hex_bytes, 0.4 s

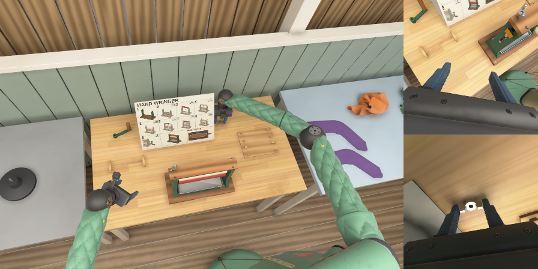R 253 1445 840, 0 98 -18, 100 0 0, 47. L -205 1187 337, 30 83 48, 85 0 -53, 78. Base. Camera 1462, 9 89 46, 100 -10 0

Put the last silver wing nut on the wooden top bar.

800862798800800800C4180080080080080080049E800800800
